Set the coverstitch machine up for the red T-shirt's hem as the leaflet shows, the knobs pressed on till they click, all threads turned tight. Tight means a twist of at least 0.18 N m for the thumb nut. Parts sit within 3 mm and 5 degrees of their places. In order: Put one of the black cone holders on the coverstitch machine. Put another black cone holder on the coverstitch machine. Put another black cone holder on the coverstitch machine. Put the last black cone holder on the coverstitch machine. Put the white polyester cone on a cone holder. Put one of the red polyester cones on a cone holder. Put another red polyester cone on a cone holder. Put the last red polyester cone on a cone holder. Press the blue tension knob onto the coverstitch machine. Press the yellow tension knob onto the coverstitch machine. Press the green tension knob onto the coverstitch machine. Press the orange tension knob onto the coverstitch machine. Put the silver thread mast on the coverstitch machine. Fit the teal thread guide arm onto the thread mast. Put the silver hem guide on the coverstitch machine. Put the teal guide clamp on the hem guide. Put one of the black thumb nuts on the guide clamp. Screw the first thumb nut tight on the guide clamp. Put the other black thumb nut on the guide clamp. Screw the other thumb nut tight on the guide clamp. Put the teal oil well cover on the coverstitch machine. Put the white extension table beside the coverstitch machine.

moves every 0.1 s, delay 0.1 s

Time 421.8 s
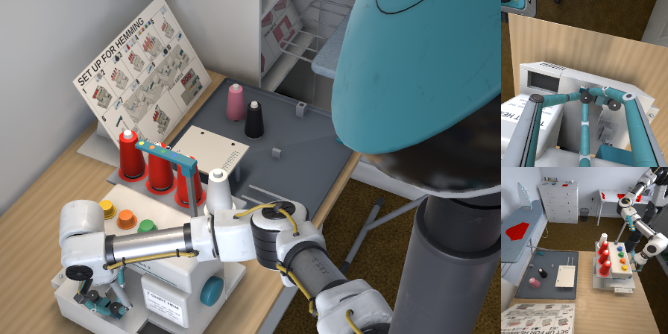C547 R431842475509599507431501572017t500486697i520505699m491506698e514755451

Rt501523491i450500479
Rt502523491
Rt502522491
Rt501511496i473497491m515486492
Rt500500501i500500501m501500500
Rt500499500i501500500m499500500
R498498497t500499500i501502500m499500500
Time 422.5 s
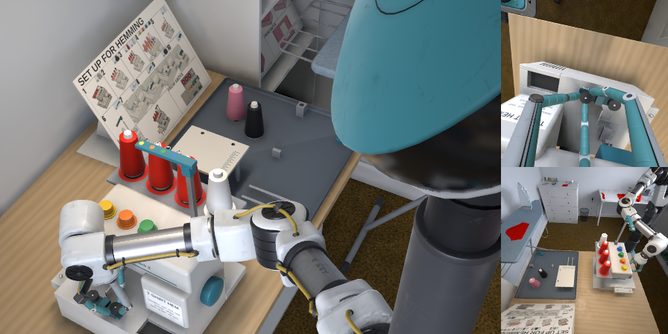C547 R430842475508599507431501572020t500484698i521504699m490507699e513755451

Rt500500499
Rm500500499
Rt500502499
Ri498499500m501499499
Rt500503499
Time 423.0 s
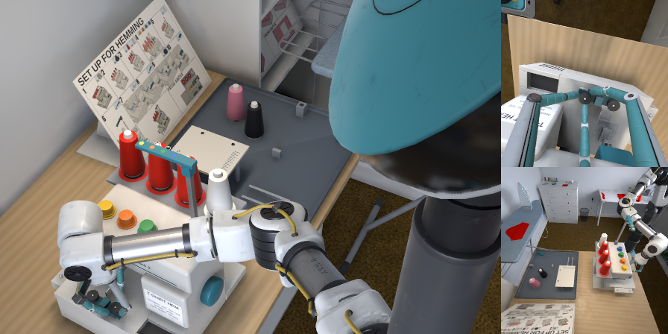C547 R430842474509599507432501573023t500482698i520505699m487508698e513755451

Rm502499499
Rm503498499
Rt500503499
Rt500504499
hold
Rm504498500
hold
Rt500505498m504498499
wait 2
R500497499500497499500
R500495499500495499500m503498498
R500486498500495499500
R501476497
R506464489499497500500e512484509
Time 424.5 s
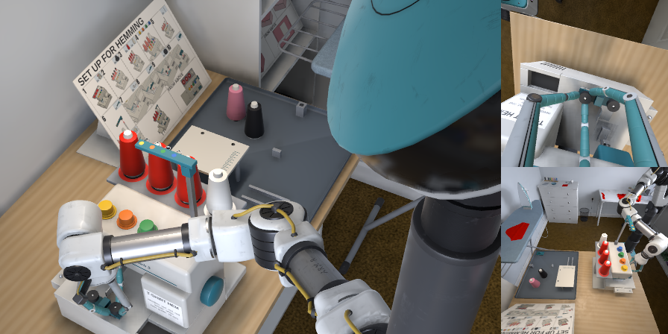C547 R430841474509599507428502570021t500484697i520506699m488508698e513754451

R515457478499496500500t500499501i500501500m498501500
R526455467499493500500t500495503i499503501m493504502
R535455459499491500500t500494503i499504501m492504502
R543457456498490500500t500495501i499503500
R550460457498490500500t500497501
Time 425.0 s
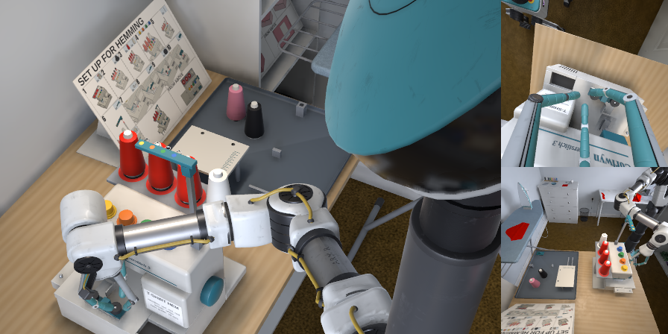C547 R439823463507599507422501563027t500481699i519509700m483510699e526748457

R557464462497489500500i500501500
R563468470497489500500m499500500
R568473484497488499500
R571478498498487499500
R571485513498487499500t500499500
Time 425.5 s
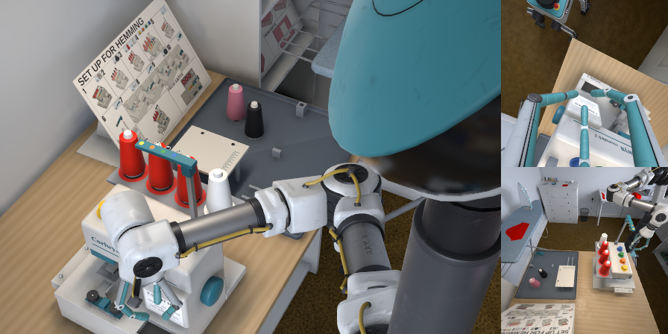C547 R461811452506600506414502551029t500479700i519510700m482510699e550738460

R569490524498487500500
R567496534498487500500
R563500541498487500500
R559503547498486500500
R555506551498486500500
